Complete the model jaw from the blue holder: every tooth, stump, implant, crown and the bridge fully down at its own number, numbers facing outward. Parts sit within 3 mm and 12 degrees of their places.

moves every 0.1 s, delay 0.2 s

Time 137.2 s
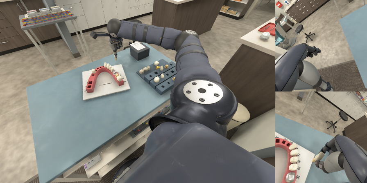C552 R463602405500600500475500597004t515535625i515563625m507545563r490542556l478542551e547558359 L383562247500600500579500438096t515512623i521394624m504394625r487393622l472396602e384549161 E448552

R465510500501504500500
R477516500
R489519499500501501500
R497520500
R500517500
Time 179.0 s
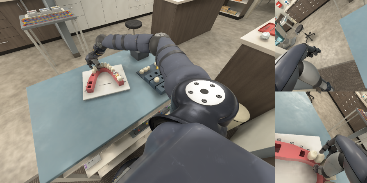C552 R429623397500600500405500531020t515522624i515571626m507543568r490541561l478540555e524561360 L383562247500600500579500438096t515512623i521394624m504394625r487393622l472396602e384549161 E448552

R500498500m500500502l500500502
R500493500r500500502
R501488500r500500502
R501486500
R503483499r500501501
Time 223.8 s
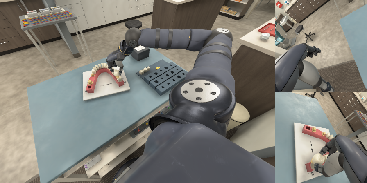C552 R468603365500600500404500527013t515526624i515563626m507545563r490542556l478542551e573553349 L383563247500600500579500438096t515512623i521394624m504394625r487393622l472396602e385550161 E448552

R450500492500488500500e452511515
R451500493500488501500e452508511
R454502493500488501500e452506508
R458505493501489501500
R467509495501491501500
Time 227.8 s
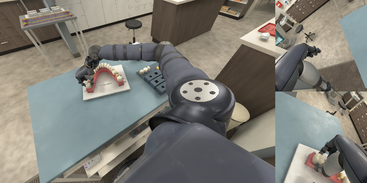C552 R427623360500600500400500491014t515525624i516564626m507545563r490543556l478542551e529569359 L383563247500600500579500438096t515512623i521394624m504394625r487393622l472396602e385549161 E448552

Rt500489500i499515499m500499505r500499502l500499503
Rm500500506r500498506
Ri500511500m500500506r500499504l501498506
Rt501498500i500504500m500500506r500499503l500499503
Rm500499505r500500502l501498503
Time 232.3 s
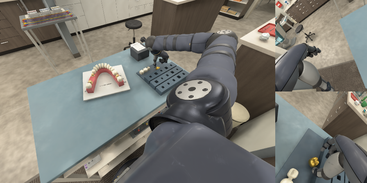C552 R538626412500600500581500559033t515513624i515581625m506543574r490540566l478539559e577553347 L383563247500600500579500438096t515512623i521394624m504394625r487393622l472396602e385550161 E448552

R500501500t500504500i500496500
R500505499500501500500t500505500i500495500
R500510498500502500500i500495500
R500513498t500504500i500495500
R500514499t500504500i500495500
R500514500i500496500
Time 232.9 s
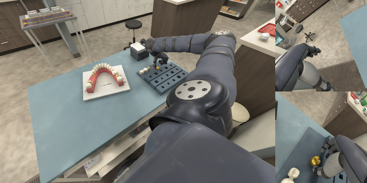C552 R538629411500600500582500558027t515518624i515576625m506543574r490540566l478539559e576554348 L383563247500600500579500438096t515512623i521394624m504394625r487393622l472396602e385550161 E448552

R500512500t500504500i500496500
Rt500504500i500496500
R500501500t500504500i500496500
Rt500504500i500495500
Rt500502500i500498500
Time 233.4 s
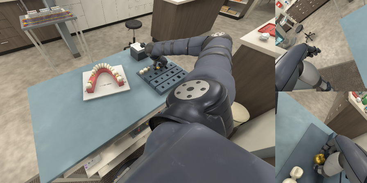C552 R538635411500600500582500558018t515523624i515570625m507543574r490540566l478539559e575556348 L383563247500600500579500438096t515512623i521394624m504394625r487393622l472396602e385550161 E448552

Rt500506499i501493499m500500499r500500498l501500499
Rt500511497i501489497m500500497r500500497l501500497
Rt501513497i502488497
Rt501515496i502486496m500500497r500500497
R500499500500501500500m500500497r500500497l500500498
R500497500m500500497l500500498
R499495501500502500500i502485496m500500497r500500497l500501498
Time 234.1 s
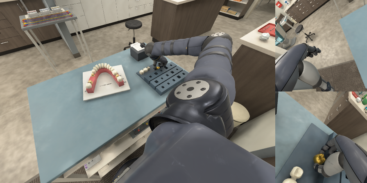C552 R538635411500600500582500557016t515525624i516568625m507543570r491540562l479539556e575556348 L383563247500600500579500438096t515512623i521394624m504394625r487393622l472396602e385550161 E448552

R498495502500506500500m500500497r500500497l501501498
R497497504500509500500m500500497l500501498
R496499504500511500500i501485496m500500497r499501498l500501498e488505507
R496500504500514500500e485505508
R496499505500516499500
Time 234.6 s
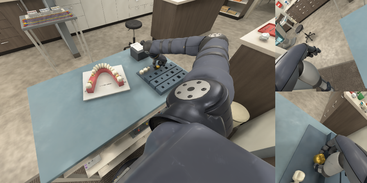C552 R537633413500600500588500548016t515525624i516568625m507543565r491540558l479541553e573557350 L383563247500600500579500438096t515512623i521394624m504394625r487393622l472396602e385550161 E448552

R497499504499517499500t501515497m500501499r500501499l500501499
R497500504500517500500
R497500504500517500500
R496500505500516500500m500501499r500501499
R496500505500515500500
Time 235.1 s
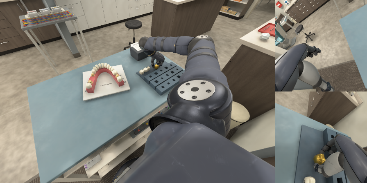C552 R535633415500600500598500519016t515525624i515568625m507544563r490541557l478542551e564560354 L383563247500600500579500438096t515512623i521394624m504394625r487393622l472396602e385550161 E448552

R496500504500512500500
R497500504500510500500
R498500503501507500500
R498501502501504499500
R499500502500502499500
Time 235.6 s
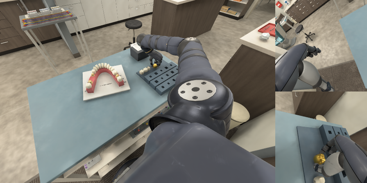C552 R533633417500600499600500494016t515525624i515568625m507545563r490542556l478542551e554564356 L383563247500600500579500438096t515512623i521394624m504394625r487393622l472396602e385550161 E448552

R499500501500501500500
hold
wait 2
R501501500
R501503500
R500504499
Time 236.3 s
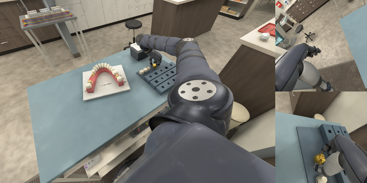C552 R533633418500600500600500491016t515525624i515568625m507545562r490542556l478542551e552565357 L383563247500600500579500438096t515512623i521394624m504394625r487393622l472396602e385550161 E448552

R500504499
R500502500
hold
hold
Rt500511497i502489497r500501500
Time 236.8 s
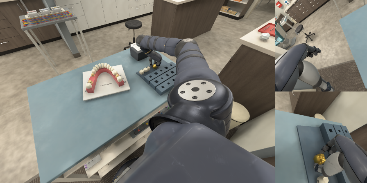C552 R533635418500600500600500491016t515525624i515568625m507545562r490542556l478542551e552566357 L383563247500600500579500438096t515512623i521394624m504394625r487393622l472396602e385550161 E448552

Rt500504499i501496499
Rt500499500i500501500r500499500
Rt500498500i500502500r500499500
Rt501497500i500503500
Rt500496500i500504500
Rt500492500i500508500m500499505r500500503l501498502
Rt500494500m500498507r500499504l500499503
Rt500496500m500499508r500499507l501498505
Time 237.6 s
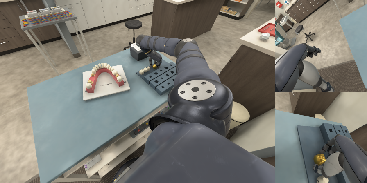C552 R533635418500600500600500491022t516521624i515572625m507545562r490542556l478542551e552566357 L383563247500600500579500438096t515512623i521394624m504394625r487393622l472396602e385550161 E448552

Rm500500506l500499503
Rm500500505r500500504l501498503
R500495500l500499503
R500490500r500500502
R500488500500499500500
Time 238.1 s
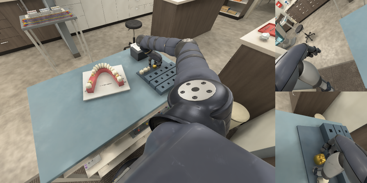C552 R533635418500600500600500491031t515515624i515578625m507544572r490540564l479539556e552566357 L383563247500600500579500438096t515512623i521394624m504394625r487393622l472396602e385550161 E448552

R500488499500498500500l500500501
R500489500500495500500r500500501
R500492500500491500500
R500494500500487500500
R500494500500485500500
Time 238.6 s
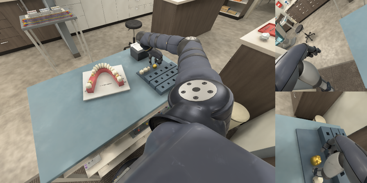C552 R533629418500600500600500495031t515515624i515578625m507543574r490540566l479539559e554563357 L383563247500600500579500438096t515512623i521394624m504394625r487393622l472396602e385550161 E448552

R501493500499484500500
R500493499499483500500
R500494499500482501500
R500494500500483500500
R500496500500484500500
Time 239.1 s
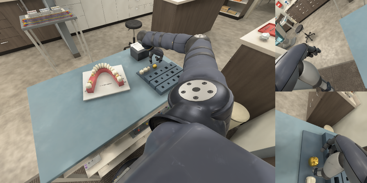C552 R533625418500600499597500524031t515515624i515578625m507543574r490540566l479539559e562560355 L383563247500600500579500438096t515512623i521394624m504394625r487393622l472396602e385550161 E448552

R500499500500485501500
R500502500500487500500
R500505500500490500500
R500505500500493500500
R500504500501495500500
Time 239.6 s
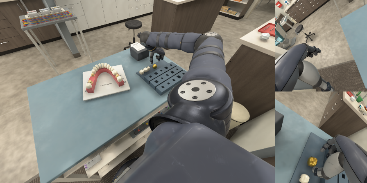C552 R533624418500600499585500552031t515515624i515578625m507543574r490540566l479539559e569557352 L383563247500600500579500438096t515512623i521394624m504394625r487393622l472396602e385550161 E448552

R500502500
hold
hold
R500505500500496500500t500505500i500495500
R500510499499493500500
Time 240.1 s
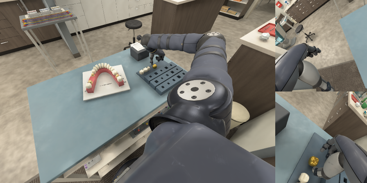C552 R533626418500600500581500559031t515515624i515578625m507543574r490540566l479539559e571557351 L383563247500600500579500438096t515512623i521394624m504394625r487393622l472396602e385550161 E448552

R500514499499495500500t500505500i500495500
R500515500500497501500t500504500i500495500
R500514500t500504500i500495500
R500511499t500504500i500495500
R500506499t500504500i500495500
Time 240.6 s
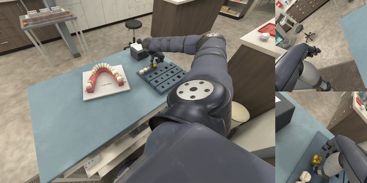C552 R533631418500600499576500565022t515520624i515573625m507543574r490540566l479539559e571557351 L383563247500600500579500438096t515512623i521394624m504394625r487393622l472396602e385550161 E448552

Rt499504500i500495500
Rt499504500i500495500
Rt500503499i501497499
Rt501508498i501492498m500500498r500500498l500501499
Rt501514496i502487496m500500497r500500497l501500497
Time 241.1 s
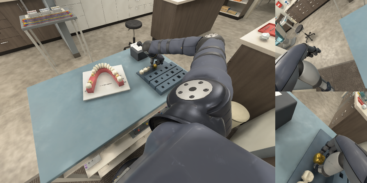C552 R533634418500600500576500565015t515524625i515567626m507543574r490540566l479539559e571558351 L383563247500600500579500438096t515512623i521394624m504394625r487393622l472396602e385550161 E448552

R500500500t502514496i502486496l501501497
Rt501515497i502485496m500500497r500500497
R500499500t501514497m500500497r500500497l501501498
R500494500m500500497l500500498
R500489500i502486496m500500497r500500497l500500498
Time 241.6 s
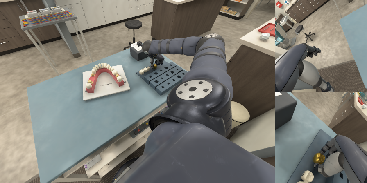C552 R533634418500600500576500565013t515526624i515566625m507543571r490540563l479540556e571558351 L383563247500600500579500438096t515512623i521394624m504394625r487393622l472396602e385550161 E448552

R500483500
R500479500m500500497r499500497l500501498
R498474499
R496471497500501500500m500500497r500501498l500501498
R488467493500502500500
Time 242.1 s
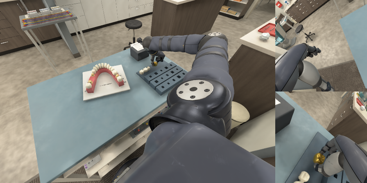C552 R533627418500600500576500565014t515526624i515565625m507544567r490540559l479540553e572556350 L383563247500600500579500438096t515512623i521394624m504394625r487393622l472396602e385550161 E448552

R479465489500503499500
R468473483500503499500m499501499r499501499l500501499e486499509
R460485477500503500500
R456493475500503500500
R455499475499502500500r500502499
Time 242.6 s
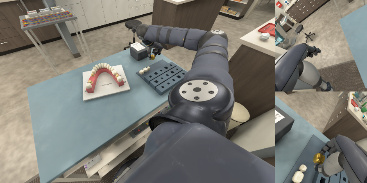C552 R524611413500600500578500562014t515526624i515565625m507544564r490541557l478541551e570554351 L383563247500600500579500438096t515512623i521394624m504394625r487393622l472396602e384550161 E448552

R454500475499502500500
R455500474500503500500
R454500474500503500500e462504510
R454501474499503500500e462493509
R455500474500503500500e458485508
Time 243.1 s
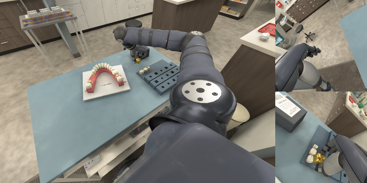C552 R499609398500600500582500558014t515526624i515565625m506545563r490543556l478542551e554559357 L383563247500600500579500438096t515512623i521394624m504394625r487393622l472396602e385550161 E448552

R457500475500502500500e460487505
R461503478499502500500e463492502
R467507481499502500500e466495501
R478513487e476497499
R489516494e488500499
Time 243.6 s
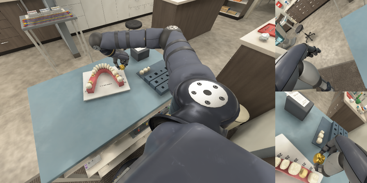C552 R475611385500600500584500554014t515526624i515565625m506545563r490543556l478542551e532555361 L383564247500600500579500438096t515512623i521394624m504394625r487393622l472396602e385550161 E448552

R496516497500501501500e493500500
R500514499 Le499504501
R500506501e500501500
R500502500e500502500
Re500502500
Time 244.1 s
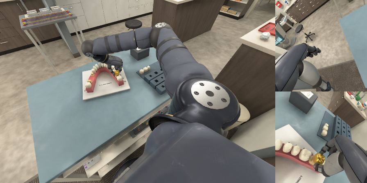C552 R468617381500600500585500552014t515526624i515565625m506545563r490543556l478542551e523553360 L383562247500600500579500438096t515512623i521394624m504394625r487393622l472396602e384549161 E448552

hold
hold
Rt502516496i502485495
R500502500t503517496i503484495
R500504501t502517495i503483495
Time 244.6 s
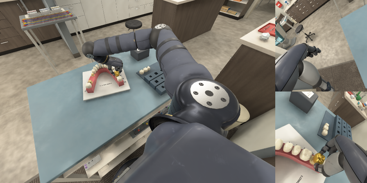C552 R468618381500600500585500552014t515526624i515565625m506545563r490543556l478542551e524553360 L383563247500600500579500438096t515512623i521394624m504394625r487393622l472396602e385550161 E448552

R500504501
R500504500
R501505500
R501505500
R500504500
